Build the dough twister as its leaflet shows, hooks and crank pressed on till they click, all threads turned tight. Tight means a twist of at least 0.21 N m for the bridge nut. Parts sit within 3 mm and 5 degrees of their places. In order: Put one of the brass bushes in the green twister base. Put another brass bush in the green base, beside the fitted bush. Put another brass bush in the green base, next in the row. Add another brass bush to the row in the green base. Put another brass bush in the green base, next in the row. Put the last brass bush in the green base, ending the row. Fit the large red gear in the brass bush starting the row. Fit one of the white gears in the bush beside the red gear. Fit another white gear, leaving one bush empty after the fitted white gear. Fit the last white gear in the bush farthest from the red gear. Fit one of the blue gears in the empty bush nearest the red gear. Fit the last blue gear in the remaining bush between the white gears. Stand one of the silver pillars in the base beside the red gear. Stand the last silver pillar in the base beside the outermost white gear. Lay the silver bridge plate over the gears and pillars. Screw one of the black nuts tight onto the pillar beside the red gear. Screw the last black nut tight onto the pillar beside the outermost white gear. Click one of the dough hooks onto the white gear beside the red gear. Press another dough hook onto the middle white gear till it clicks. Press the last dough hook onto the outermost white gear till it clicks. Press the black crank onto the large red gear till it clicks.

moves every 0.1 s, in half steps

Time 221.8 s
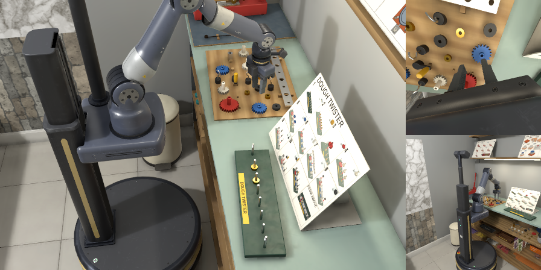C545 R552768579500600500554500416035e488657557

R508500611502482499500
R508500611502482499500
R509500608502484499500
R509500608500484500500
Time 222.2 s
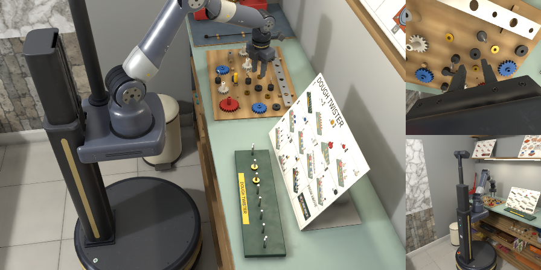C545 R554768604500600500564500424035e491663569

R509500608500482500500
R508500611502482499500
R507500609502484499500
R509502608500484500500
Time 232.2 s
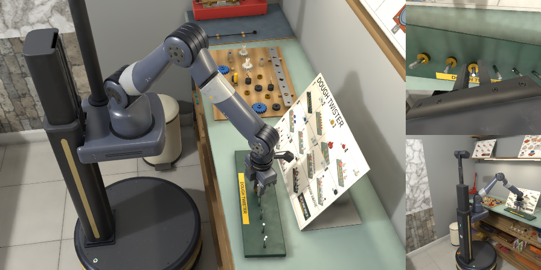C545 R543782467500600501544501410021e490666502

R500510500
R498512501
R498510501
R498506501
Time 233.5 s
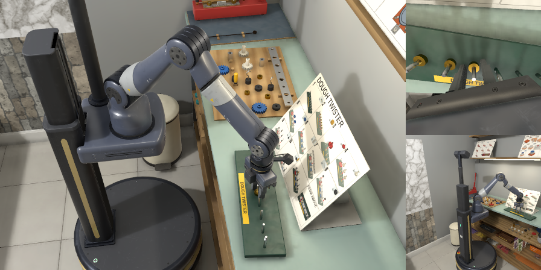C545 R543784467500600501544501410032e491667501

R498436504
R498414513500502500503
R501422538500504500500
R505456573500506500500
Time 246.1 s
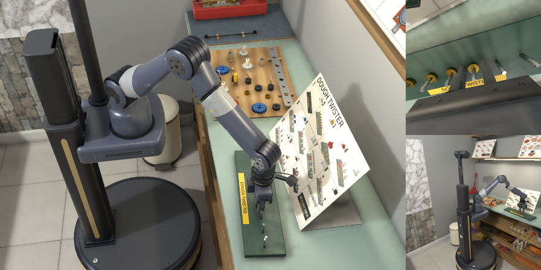C545 R543785455500600500504500400032e491671495

R499476503
R499450503
R499424505
R499414519
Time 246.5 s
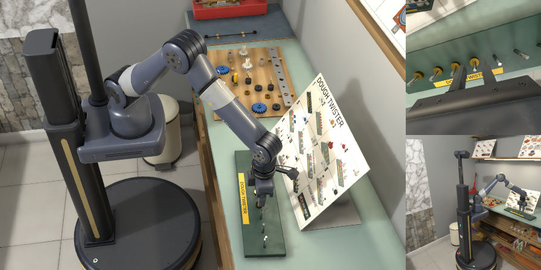C545 R544775456501600500504500400032e488666498

R499436554
R497470587
R498492605
R498500605
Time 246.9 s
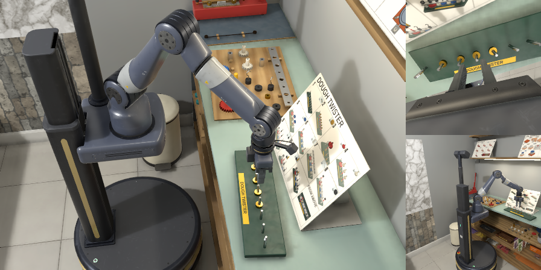C545 R544767469501600500504500400032e484658508

R498502605
R498502605
R498502608
R498500608
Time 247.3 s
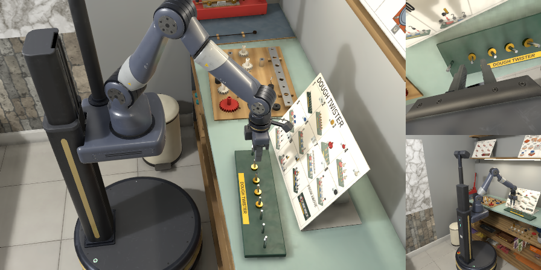C545 R543767492500600500504500400032e483653519

R499500607
R498500605
R498502605
R498502605
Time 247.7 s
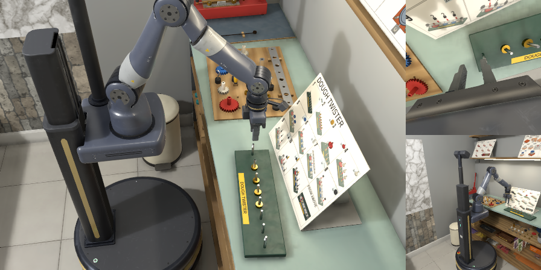C545 R543767518500600499504499400032e482651530

R498502605
R498500605
R499500607
R499502607
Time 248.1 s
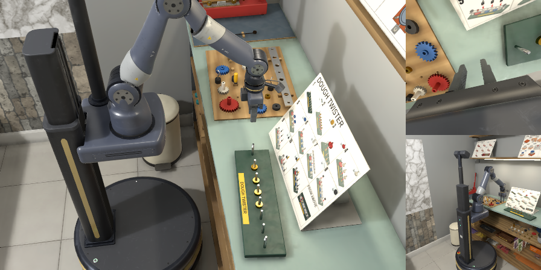C545 R543768541500600499504499400032e481650539

R498502605
R498500605
R498500605
R498502605
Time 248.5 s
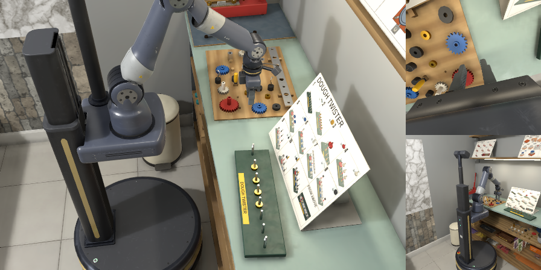C545 R543768565500600499504499400032e482651550

R500504604
R500508604
R499522598
R497536587
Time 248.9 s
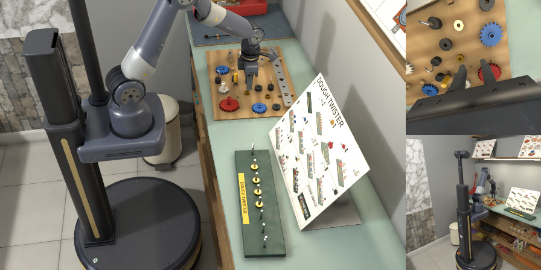C545 R543771587500600499504499400032e485656561

R500542556
R501538525
R499522505
R497506499
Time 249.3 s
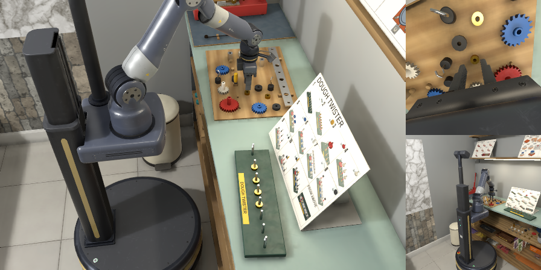C545 R543779595500600500504500400032e489661566

hold
hold
hold
hold
R500498496
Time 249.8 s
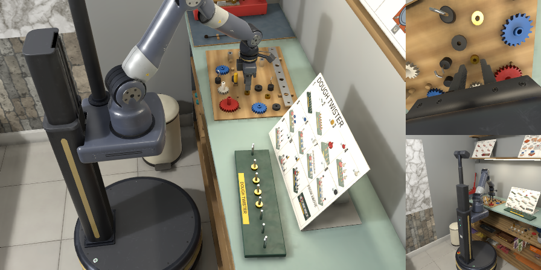C545 R543779595500600500504500400032e489661566

hold
hold
hold
R500518496
R500536493
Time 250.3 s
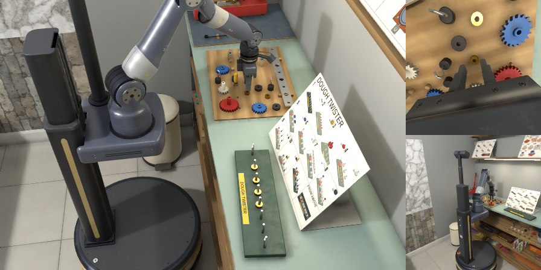C545 R543780595500600500504500400032e490661566

R501540495
R501532497
R501518497
hold
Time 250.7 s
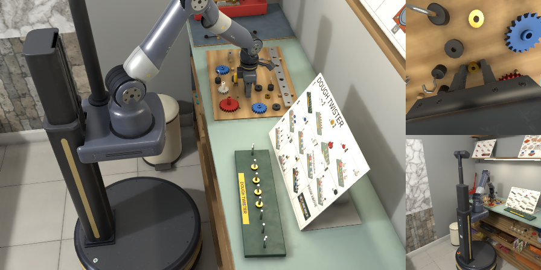C545 R543788594500600500504500400032e493665568

hold
R497498499500500500485
hold
hold
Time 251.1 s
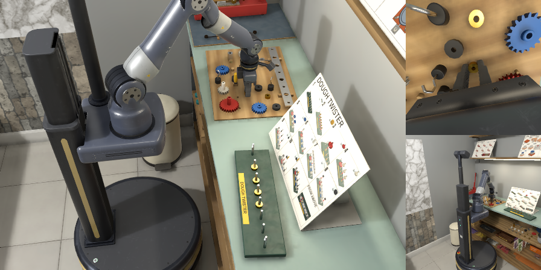C545 R543788594500600500504500400021e493665568

hold
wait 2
R498474497
R500446496
R499420487
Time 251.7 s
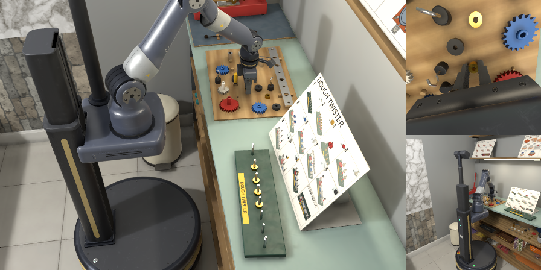C545 R543782594500600500504500400021e491662566

R497408471
R497426439
R498458409
R500484392
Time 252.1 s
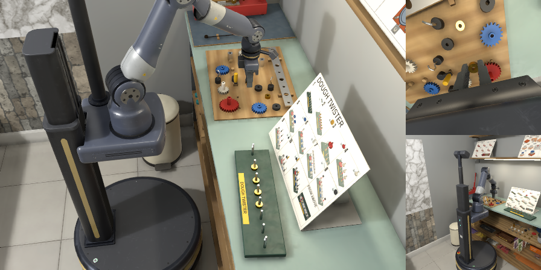C545 R543767582500600500504500400021e483653557

R499494387
R499500387
R498500388
R499500387
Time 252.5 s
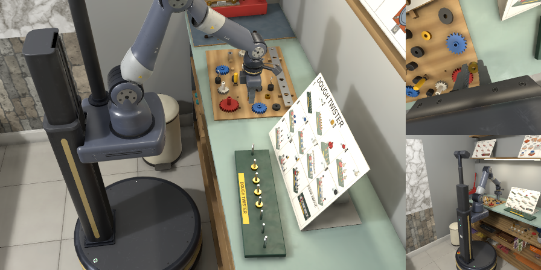C545 R543767561500600500504500400021e481651546

R499500387
R499500387
R499500390
R499500387
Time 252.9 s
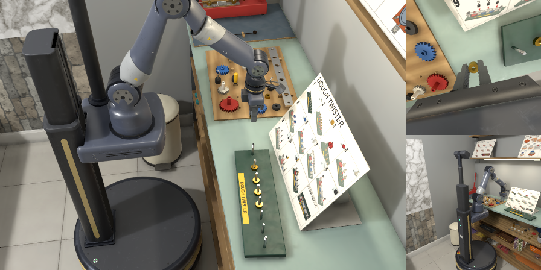C545 R543767537500600501504501400021e481650536

R500500389
R500500389
R499500390
R499500387
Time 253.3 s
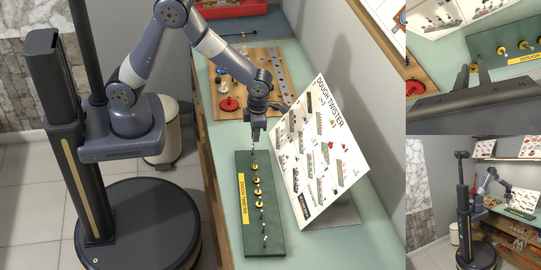C545 R544767509500600501504501400021e482651525

R498500388
R498500388
R501500391
R500500389
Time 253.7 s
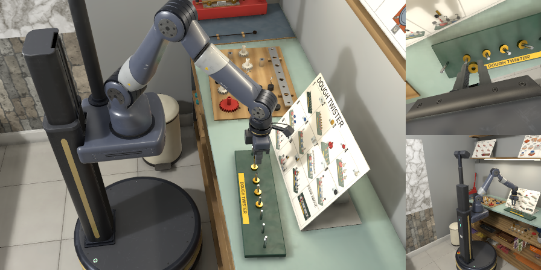C545 R544767485500600501504501400021e484655514

R499500390
R499500390
R500500392500500500500
R500504392
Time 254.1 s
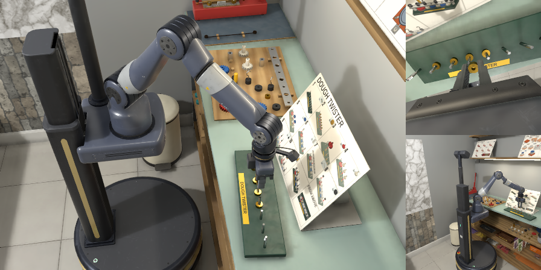C545 R544768461500600501504501400021e486662502

R498508397
R499514422
R499518450
R499512478
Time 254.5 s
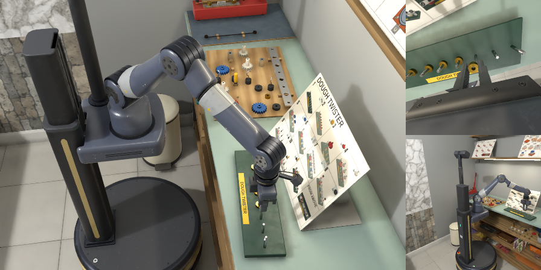C545 R544770444500600501504501400021e488670492

hold
hold
R499500503
hold
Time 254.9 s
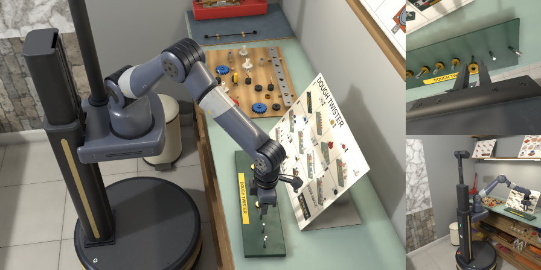C545 R544772442500600500504500400021e488671491

hold
R499498503
R500498504
hold
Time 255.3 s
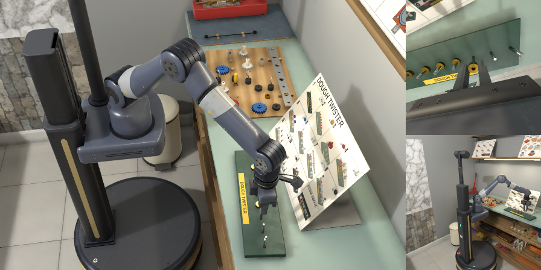C545 R544772443500600501504501400021e488671491

hold
hold
R498502501
R499506503
R499510503
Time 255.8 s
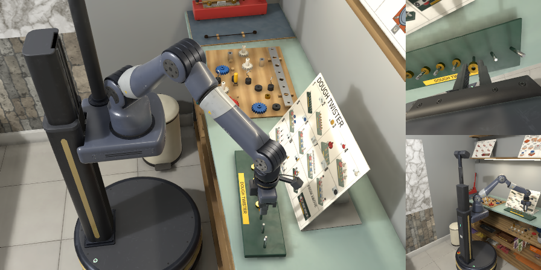C545 R544773443500600501504501400021e488671491

R498510501
R498508501
R498508501
R499510503
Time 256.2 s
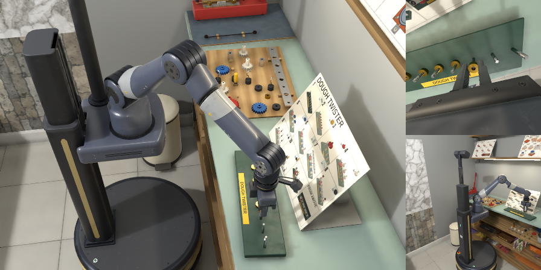C545 R544775443500600500504500400021e489672491

R498510501
R498510501
R498510501
R501510502
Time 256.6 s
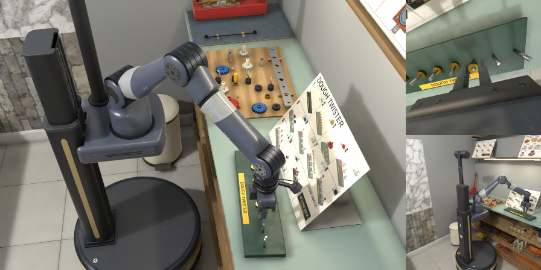C545 R544778443500600500504500400021e490673490

R501510502
R498508501
R498508501
R498510501
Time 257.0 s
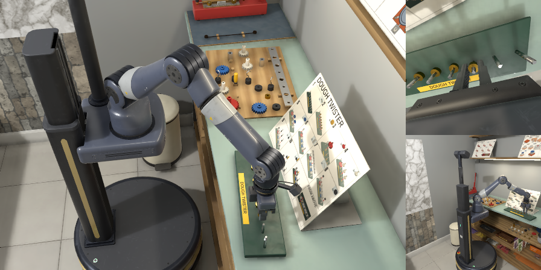C545 R544780443500600501504501400021e490674490

R498510501
R499508503
R501508502
R501510502
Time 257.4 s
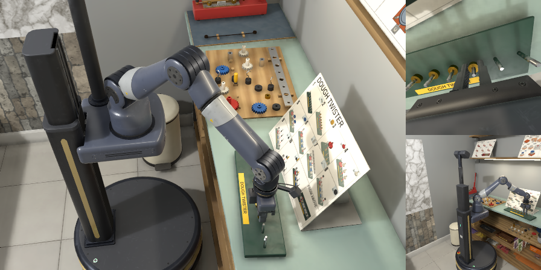C545 R544782443500600500504500400021e491675489

R498510501
R498510501
R498510501
R501506502
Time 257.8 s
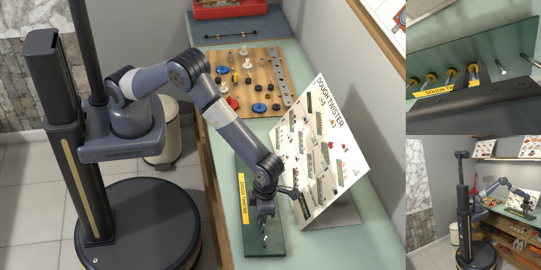C545 R544785443500600501504501400021e491676489

hold
hold
R498500501500500500511
hold
hold
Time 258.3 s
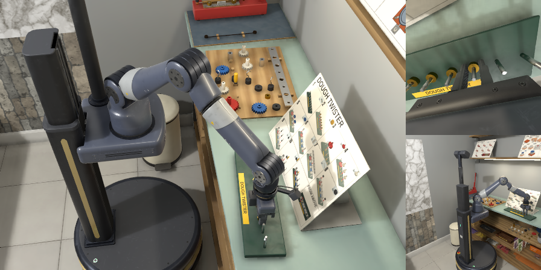C545 R544785443500600500504500400029e492676489

hold
R500486500
R500462500
R500434507
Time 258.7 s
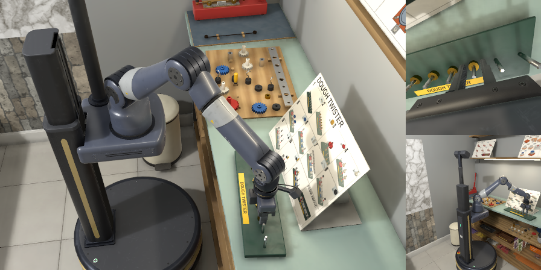C545 R544781443500600500504500400032e491675489

R500414516
R503422542500500500503
R507458577
R511486602
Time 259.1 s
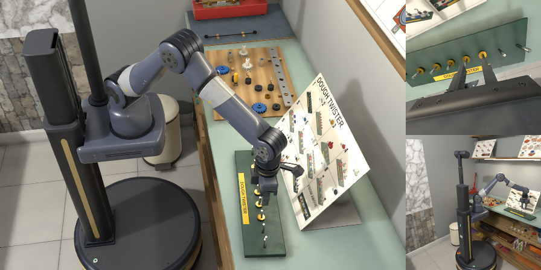C545 R545767449500600500504500400035e487665497

R513498610
R513500610
R514502612
R513502610
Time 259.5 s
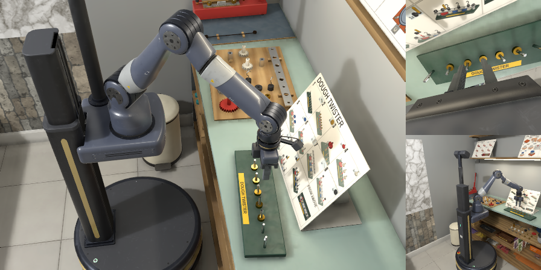C545 R548767476500600500504500400035e487659510

R512500609
R513500610502502499500
R515500609
R515502609
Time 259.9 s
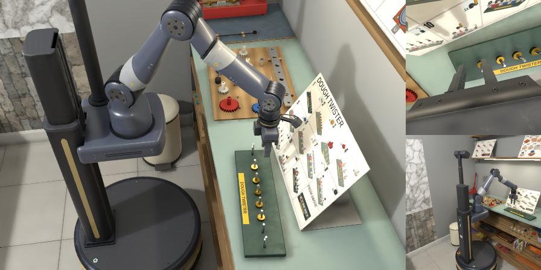C545 R551767500500600500503500400035e488656521

R512502609
R512502609
R515500609
R514500608
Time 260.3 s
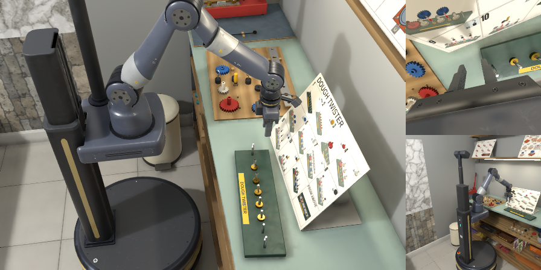C545 R555768524500600500503500400035e489655531

R512500609
R513502610
R515500609
R514500608
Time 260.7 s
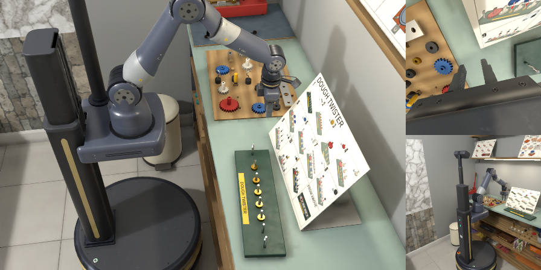C545 R558768548500600500503500400035e491657542

R512500609
R511502607500500500500
R514504608
R513514603
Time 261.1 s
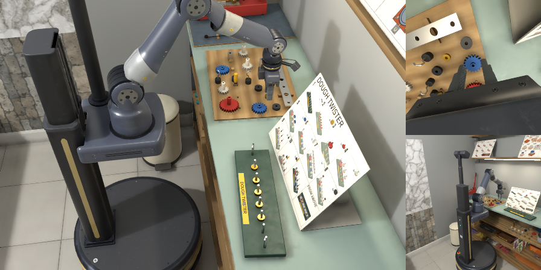C545 R561769572500600499503499400035e494661554

R513528599
R509538576
R504544544
R502532515
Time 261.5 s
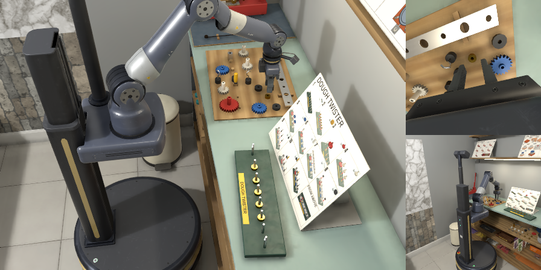C545 R563777588500600499503499400035e499668563

R500514504
hold
hold
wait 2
R498498497
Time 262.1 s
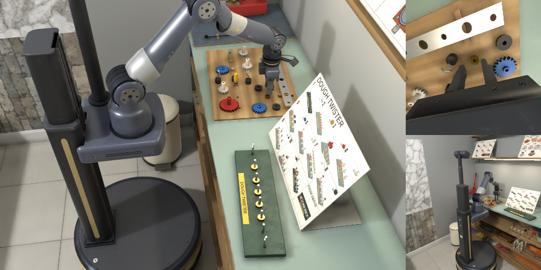C545 R563779589500600500503500400035e500669563

R497498495
R497496495
hold
hold
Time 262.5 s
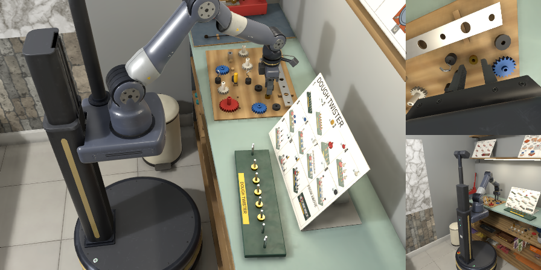C545 R563779588500600500503500400035e499669563

hold
R499518498
R501536497
R501542497
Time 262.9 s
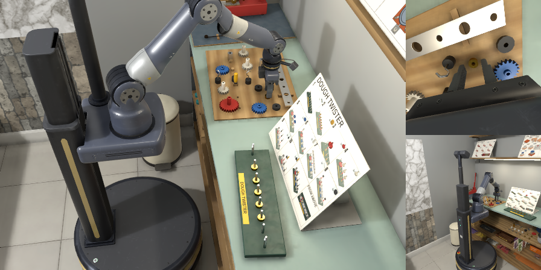C545 R563784588500600500503500400035e501671564

R499534498
R499518498
hold
R499498498
R497498499500500500482
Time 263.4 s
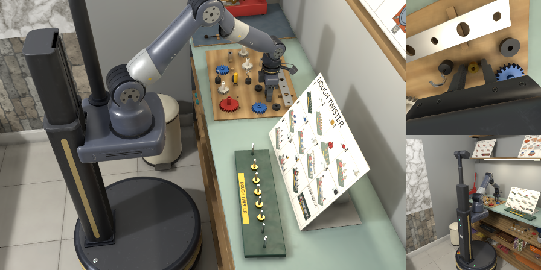C545 R563788588500600500503500400035e503673564

hold
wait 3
R499498498
hold
hold
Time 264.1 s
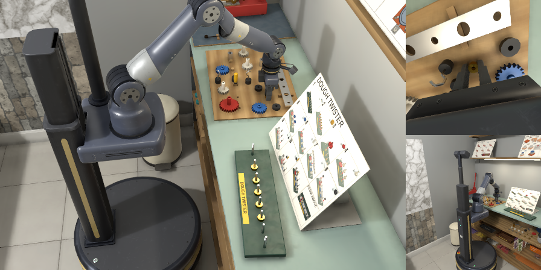C545 R563788588500600500503500400021e503673564

R499476498
R497450495
R494424482
R493416465
